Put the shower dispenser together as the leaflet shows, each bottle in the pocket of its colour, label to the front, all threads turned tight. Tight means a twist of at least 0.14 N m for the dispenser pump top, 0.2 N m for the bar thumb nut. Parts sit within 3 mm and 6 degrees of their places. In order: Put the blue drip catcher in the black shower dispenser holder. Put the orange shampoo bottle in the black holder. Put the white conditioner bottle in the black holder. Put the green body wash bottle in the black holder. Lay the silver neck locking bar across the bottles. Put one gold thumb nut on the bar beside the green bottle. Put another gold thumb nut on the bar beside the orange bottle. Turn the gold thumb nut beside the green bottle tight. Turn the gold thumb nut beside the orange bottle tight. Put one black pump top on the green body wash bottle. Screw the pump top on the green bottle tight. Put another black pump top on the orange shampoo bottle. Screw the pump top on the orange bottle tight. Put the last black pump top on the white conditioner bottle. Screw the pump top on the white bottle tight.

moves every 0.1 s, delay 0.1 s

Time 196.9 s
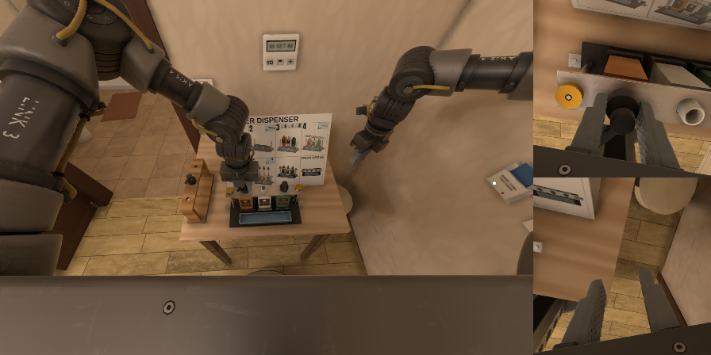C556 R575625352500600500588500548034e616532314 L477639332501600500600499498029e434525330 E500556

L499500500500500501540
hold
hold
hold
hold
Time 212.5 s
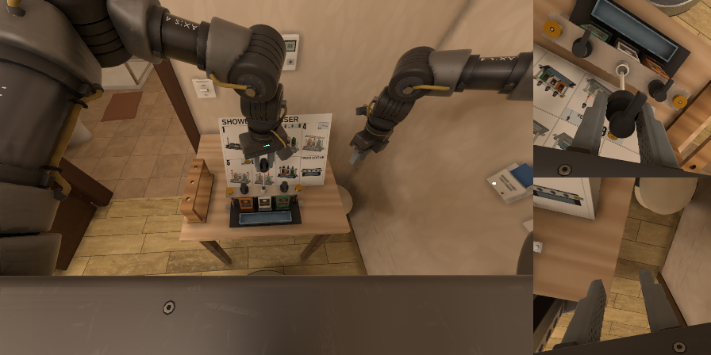C556 R575625352500600500588500548034e616532314 L495612333500600500406500465029e438521329 E500556

L500543501
L500549500
L500548500
L499538499e505526504
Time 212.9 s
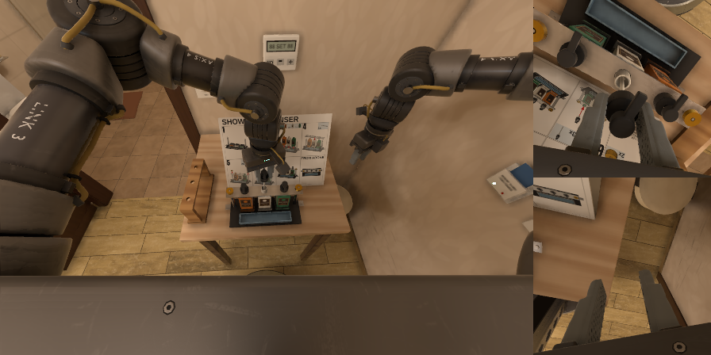C556 R575625352500600500588500548034e616532314 L495626333500600500406499465029e440531331 E500556

L499527499e504517502
L500515500
L500509500
L501503500
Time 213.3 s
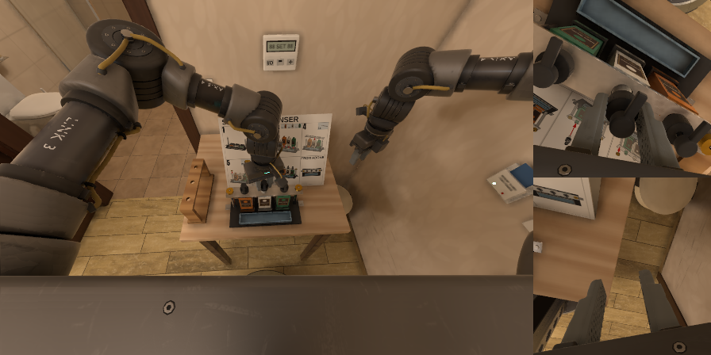C556 R575625352500600500588500548034e616532314 L495638333499600500406499465029e442539333 E500556

L500501500
hold
hold
L500501500500521500500
L500501500500543500500
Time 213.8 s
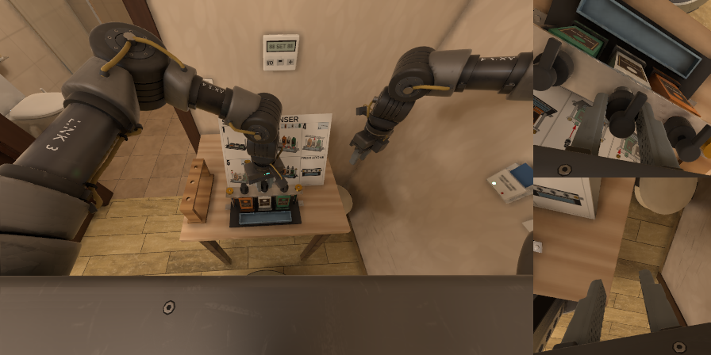C556 R575625352500600500588500548034e616532314 L495639333500600500406500465029e442540333 E500556

L500501500500556500500
L500501500500557500500e505487498
L500502500500558500500
L500502500500558500500
